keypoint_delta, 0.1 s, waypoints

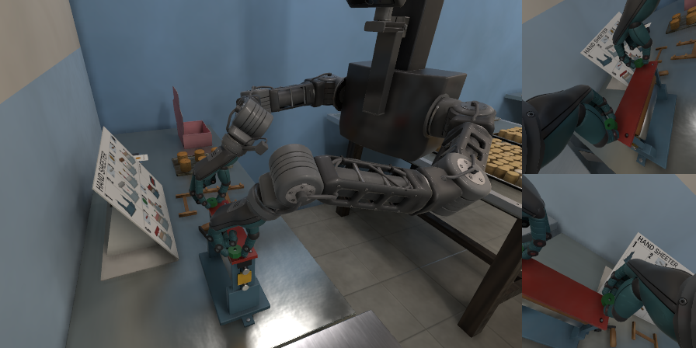R -109 397 587, 0 100 0, -96 0 -30, 17, tips 9 32 123, 24 60 124, 7 67 126, -10 40 58. L -40 399 421, -1 100 0, 96 1 -29, 18, tips 17 -30 124, 24 -62 125, 6 -63 124, -10 -42 56. Base. Camera 588, 1 48 88, 100 -3 0

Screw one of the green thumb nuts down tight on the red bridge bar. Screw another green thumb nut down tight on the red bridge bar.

R498500502485500495512500507t512524492i498491497m498481492r500501499 L500499498483501505513501496t498475491i498512496m500510496r500500500 B500500500
